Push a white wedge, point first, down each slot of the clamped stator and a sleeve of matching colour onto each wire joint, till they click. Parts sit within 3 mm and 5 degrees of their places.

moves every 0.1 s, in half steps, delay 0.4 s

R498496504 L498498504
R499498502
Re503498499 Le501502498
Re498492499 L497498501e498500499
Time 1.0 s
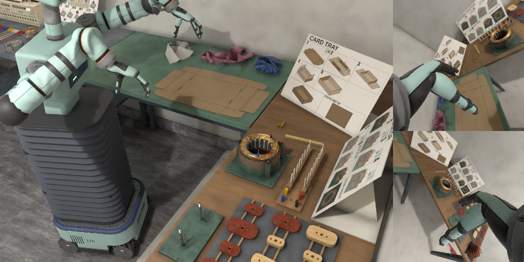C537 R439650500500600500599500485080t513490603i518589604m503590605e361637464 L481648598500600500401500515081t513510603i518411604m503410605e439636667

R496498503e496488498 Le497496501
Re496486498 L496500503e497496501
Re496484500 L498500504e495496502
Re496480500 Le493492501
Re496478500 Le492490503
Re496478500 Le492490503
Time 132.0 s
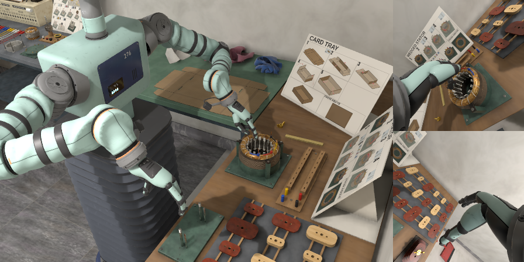C537 R473650386500600500586500448080t513490603i518589604m503590605e380617385 L526701507500600500412500547000t531430579i524405600m505466565e510666592

L499502502
L499524502
L498540504
L498546504
L499542502
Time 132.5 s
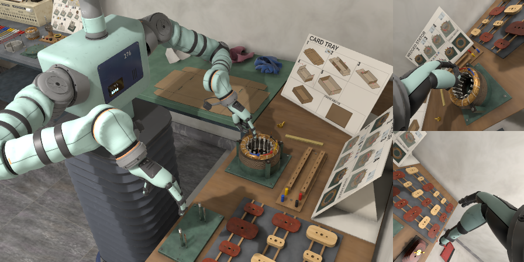C537 R473650386500600500586500448080t513490603i518589604m503590605e380617385 L526701507500600500412500547000t528434579i524407601m504466554e511666592

L499530502
L499522502
L497522501
L497520501
L499510502
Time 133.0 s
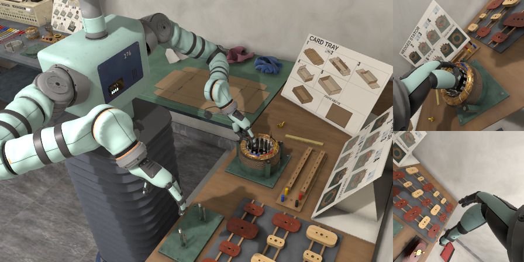C537 R473650386500600500586500448080t513490603i518589604m503590605e380617385 L526710507500600500412500547000t528435579i524407601m504466554e507670593

L501498503
L504486500
L511480497i500502501
L519484494
L519498494
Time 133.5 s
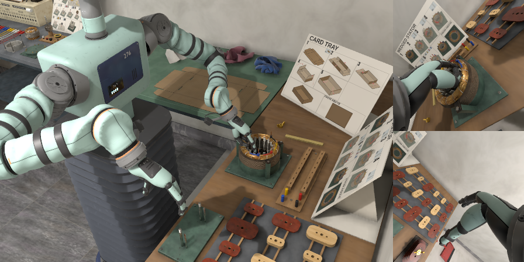C537 R473650386500600500586500448080t513490603i518589604m503590605e380617385 L526717507501600500412501547000t528435579i525406601m504466554e505672593

L510512498
L502516501
L496510503
L499500502
L505486503
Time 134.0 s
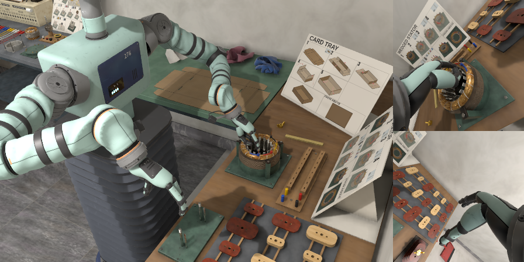C537 R473650386500600500586500448080t513490603i518589604m503590605e380617385 L530714506500600500412500547000t528435579i524408602m504466554e507671592

L513480502i499502501
L520486501
L521498504
L510512503i500499500
L501518503
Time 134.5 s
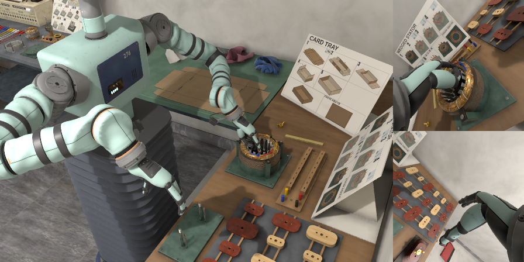C537 R473650386500600500586500448080t513490603i518589604m503590605e380617385 L531715506500600500412500547000t528435579i524408602m504466554e507671592

hold
L499500502e504494500
L505488503i501501500
L511480505
L518484509i501501500
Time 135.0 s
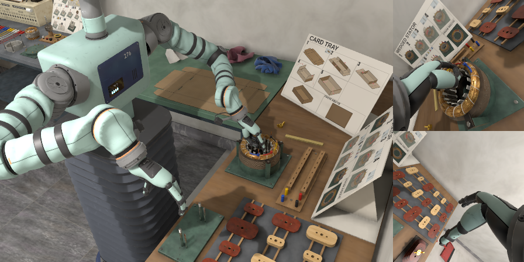C537 R473650386500600500586500448080t513490603i518589604m503590605e380617385 L534716506500600500412500547000t528435579i524407602m504466554e508670592

L519496512
L509512509
L500518504
L497510501i499500500
L501500503
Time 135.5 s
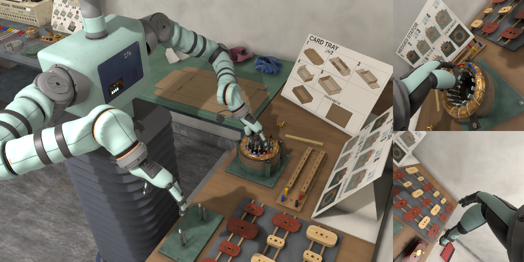C537 R473650386500600500586500448080t513490603i518589604m503590605e380617385 L537714507500600500412500547000t528435579i524408602m504466554e509667593

L504488505
L509480509
L514484516
L513498518
L505514512
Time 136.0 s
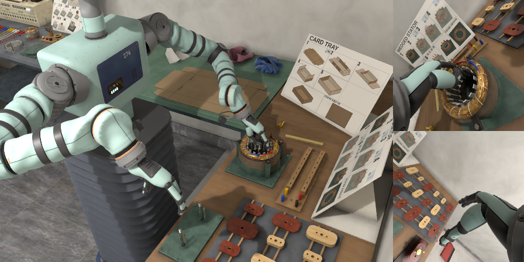C537 R473650386500600500586500448080t513490603i518589604m503590605e380617385 L538716508500600500412501547000t528435579i524407602m504466554e509668593

L500518504
L497510501
L498500504
L501486507i500502501
L505480512
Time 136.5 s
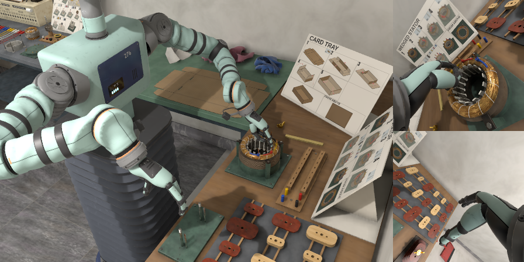C537 R473650386500600500586500448080t513490603i518589604m503590605e380617385 L541716511500600500412500547000t528435579i524408602m504466554e509665596

L508486520
L506496523
L502512514
L498518504
L497510501
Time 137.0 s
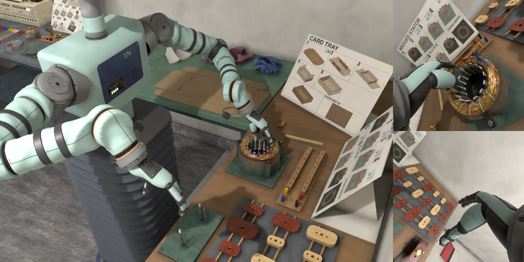C537 R473650386500600500586500448080t513490603i518589604m503590605e380617385 L542715512500600500412500547000t528435579i524408602m504466554e509664597

L498500504
L499486506
L500480513
L500486522
L497498523
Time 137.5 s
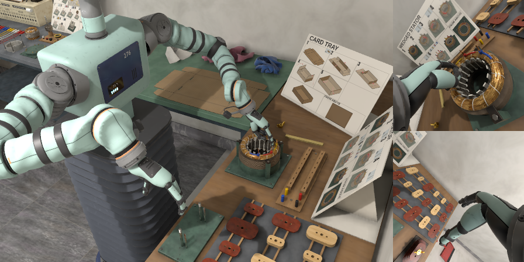C537 R473650386500600500586500448080t513490603i518589604m503590605e380617385 L543716515500600500412501547000t528435579i524406601m504466554e508664599

L497512514
L498518504
L498510499
L498500504
L498488508
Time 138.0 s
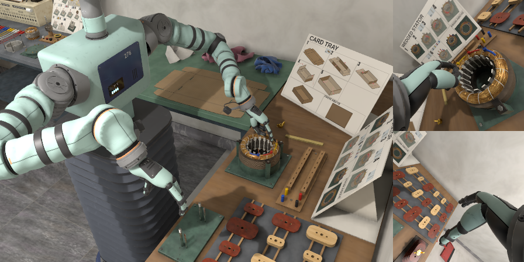C537 R473650386500600500586500448080t513490603i518589604m503590605e380617385 L543714519500600500412500547000t528435579i524408602m504466554e507661603

L495480513i501502501e506480510
L490484520
L489498521
L493512514
L495518504i500499500
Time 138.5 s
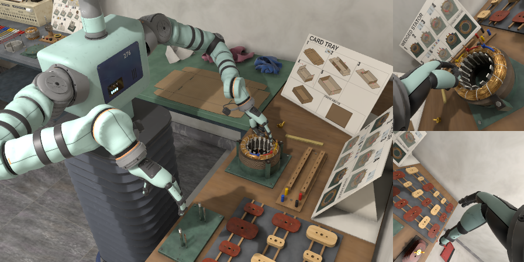C537 R473650386500600500586500448080t513490603i518589604m503590605e380617385 L542716519500600500412501547000t528435579i524407602m504466554e507661603

L498510499
L500500500i499500500
L499488502i500500499
L499480502i500499499
Li500501500
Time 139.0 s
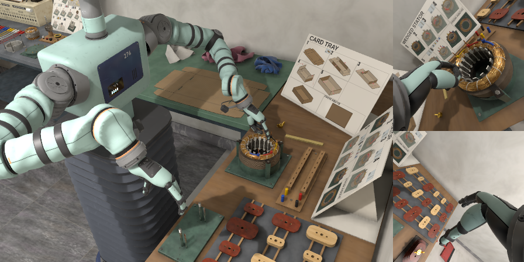C537 R473650387500600500586500448080t513490603i518589604m503590605e380617385 L541716523500600500412500547000t528435579i525407602m504466554e505659606

hold
hold
L486496513
L477498522
L483510516
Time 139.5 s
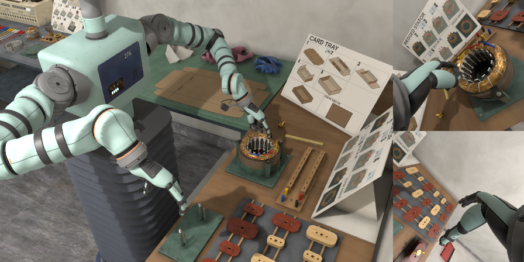C537 R473650386500600500586500448080t513490603i518589604m503590605e380617385 L541714523500600500412500547000t528435579i524406601m504466554e506658607

L493520505
L497514501
L499502502
L496490503
L491480504
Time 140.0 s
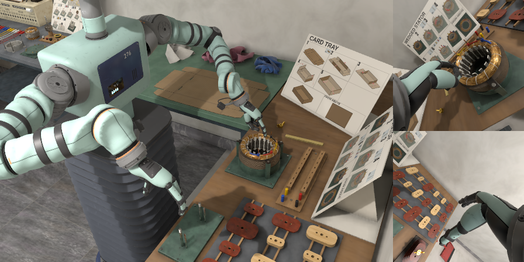C537 R473650386500600500586500448080t513490603i518589604m503590605e380617385 L538715526500600500412500547000t528435579i524408602m504466554e504657609

L482482509
L477494511
L483508507
L492518503
L497514501
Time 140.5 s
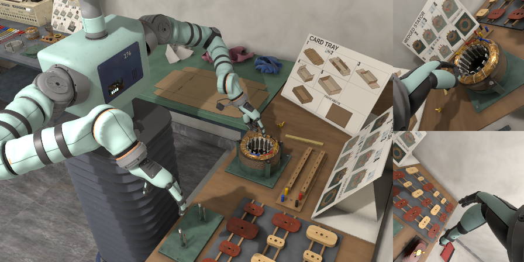C537 R473650386500600500586500448080t513490603i518589604m503590605e380617385 L537715526500600500412500547000t528435579i524408602m504466554e503657610

L499504502
L495490502
L490480502
L482482500
L473492500
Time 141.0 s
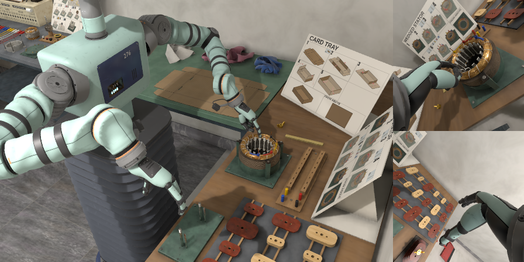C537 R473650386500600500586500448080t513490603i518589604m503590605e380617385 L534716527500600500411501547000t528435579i524407601m504466554e501658611

L481510502
L493520501e497508496
hold
hold
L497490501
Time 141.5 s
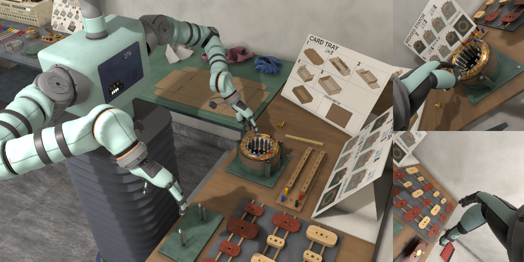C537 R473650386500600500586500448080t513490603i518589604m503590605e380617385 L531714527500600500411500547000t528435579i524408602m504466554e501658612

L492480498
L483482494
L478494491
L483510494
L492518498
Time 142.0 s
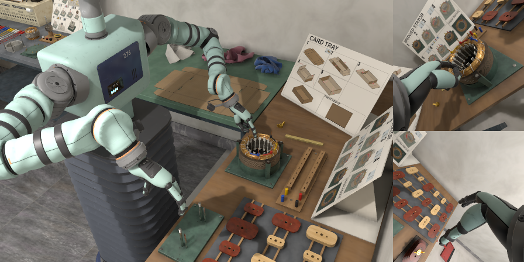C537 R473650386500600500586500448080t513490603i518589604m503590605e380617385 L529716527500600500411500546000t528435579i524407602m504466554e501659612

L497512501
hold
L496490500
L493480496
L488482489
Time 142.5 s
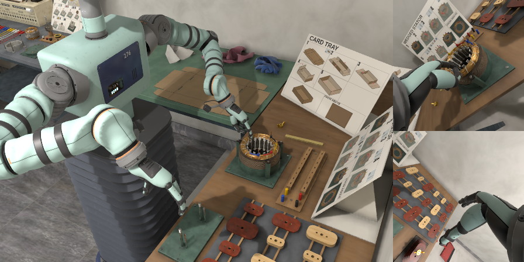C537 R473650386500600500586500448080t513490603i518589604m503590605e380617385 L525716525500600500411500547000t528435579i524407602m504466554e500662610

L484494483
L486510488
L492518498
L497512501
hold
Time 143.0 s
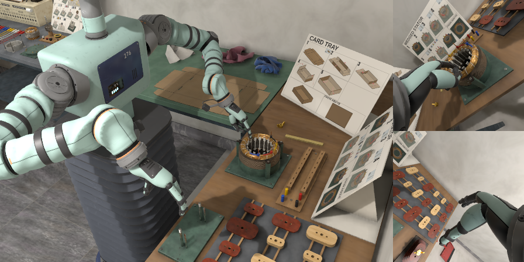C537 R473650386500600500586500448080t513490603i518589604m503590605e380617385 L524714524500600500412500547000t528435579i524408602m504466554e500662610

L498490499
L496480494
L495482484
L490494479
L491508487
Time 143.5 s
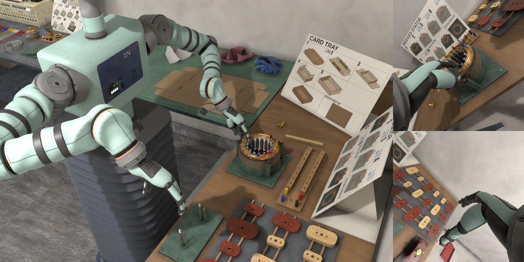C537 R473650386500600500586500448080t513490603i518589604m503590605e380617385 L522716522500600500412501547000t528435579i524406601m504466554e499665608

L497518496
L499514502
L499502502
L498490499e509494496
L499480493
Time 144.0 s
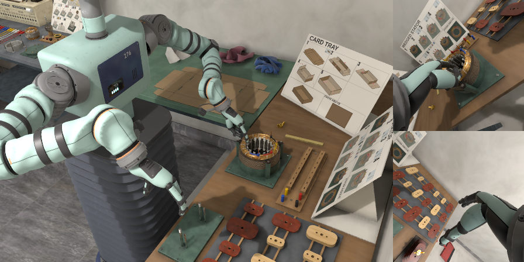C537 R473650386500600500586500448080t513490603i518589604m503590605e380617385 L521715518500600500412500547000t528435579i524408602m504466554e500668604

L502482483
L500494478
L498508486
L497518496
L497514501
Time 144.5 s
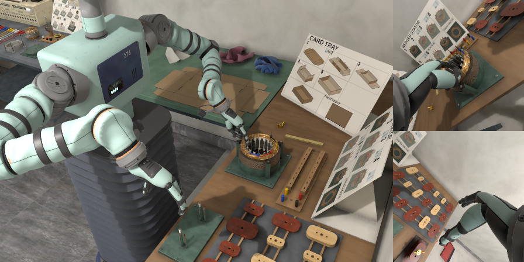C537 R473650386500600500586500448080t513490603i518589604m503590605e380617385 L521715517500600500412500547000t528435579i524408602m504466554e501668603

L498504504
L500490500
L504480493
L508482484
L510492480
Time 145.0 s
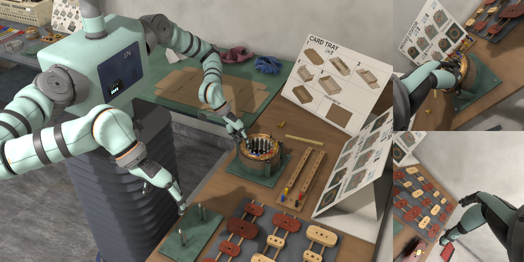C537 R473650386500600500586500448080t513490603i518589604m503590605e380617385 L521716514500600500412500547000t528435579i524407601m504466554e501671600

L504508488
L499520497
L499512502
hold
L499492502
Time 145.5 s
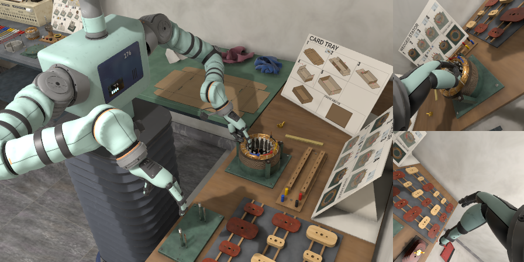C537 R473650386500600500586500448080t513490603i518589604m503590605e380617385 L523714510500600500412500547000t528435579i524408602m504466554e503672597

L499480502
L499482502
hold
hold
hold
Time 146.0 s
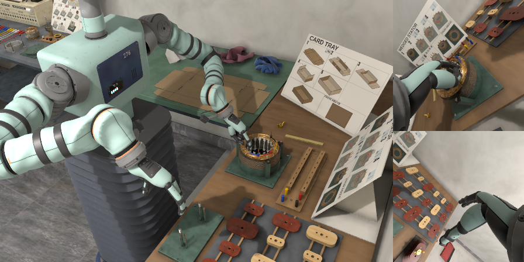C537 R473650386500600500586500448080t513490603i518589604m503590605e380617385 L523716510500600500412500547000t528435579i524407602m504466554e502673596

L500486500
L504474497e514490494
L508460488e522488484
L513450480e525490472
L518452469
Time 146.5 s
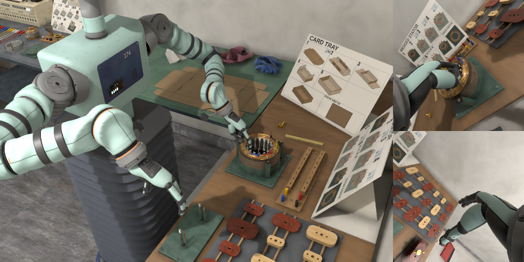C537 R473650386500600500586500448080t513490603i518589604m503590605e380617385 L523714510500600500412500547000t528435579i524408602m504466554e503672596

L523462464
L517482471
L511500483
hold
L499500502
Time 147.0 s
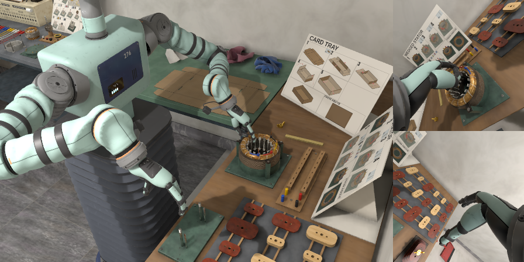C537 R473650386500600500586500448080t513490603i518589604m503590605e380617385 L526704505500600500412500547000t528435579i524408602m504466554e508670590

hold
hold
hold
Lt500505507m500501504
Lt497523520i498501501m500500519
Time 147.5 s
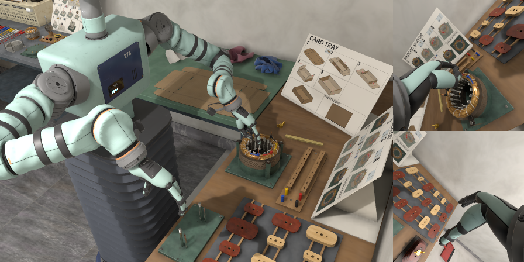C537 R473650386500600500586500448080t513490603i518589604m503590605e380617385 L529702500500600500412500547000t528435579i524408602m504466554e511670586

Lt492554527i497502502m500478544
Lt489564519i496503502m501450546
Lt487555506m501450532
Lt491533497m501462510
Lm501482500
Lm500491499
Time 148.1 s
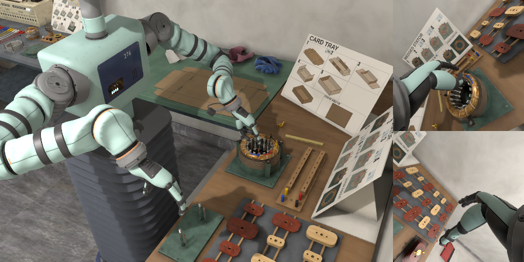C537 R473650386500600500586500448080t513490603i518589604m503590605e380617385 L529702500500600500412500547004t526454598i523408603m504467574e510670586

hold
L500496500t500497501i500507501m500503500
L506494492t500491501i500513501m500510500
L512496481t500489501i500515501m500512500
L523504464499502497500t500488500i500513500m500512500
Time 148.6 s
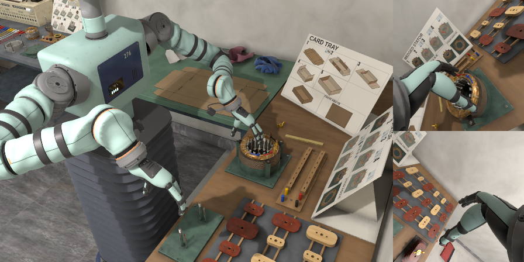C537 R473650386500600500586500448080t513490603i518589604m503590605e380617385 L529702500500600500412500547081t513509604i520411604m505412605e510670586

L534514447497504496500t500490499i500513500m500512500
L542526436t500489500i500512500m500512500
L546532427497502496500t500487500i500512500m500512500
L548538423497504496500t500488500i500510500m500512500
L547542425497504496500t500489500i500505500m500510500e508496428
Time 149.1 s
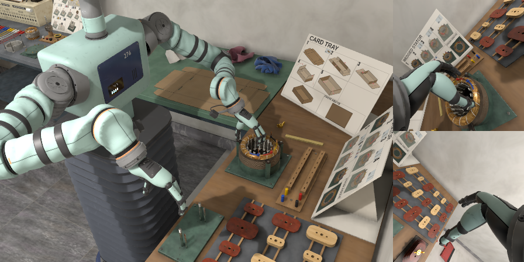C537 R473650386500600500586500448080t513490603i518589604m503590605e380617385 L532703496501600500412500547062t513499605i520426605m505422605e512671581

L546546427496504495500t500495500i500503500m500505500e506494427
L544548431t500497500m500503500e500494426
L538546443496502495500t500501500m500501500
L530542455496504494500t500498500i500502500m500502500
L519534472i500501500m500501500
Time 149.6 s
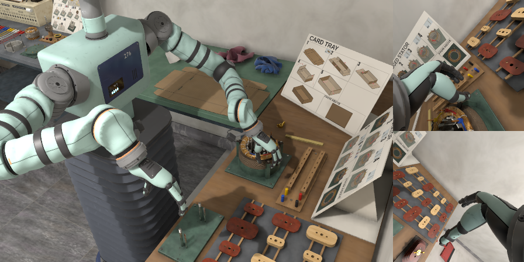C537 R473650386500600500586500448080t513490603i518589604m503590605e380617385 L545713475502600499413502550028t513482605i520443605m505440605e514671562

L509524487t500497500m500501500
L502512496i500499500
hold
hold
hold
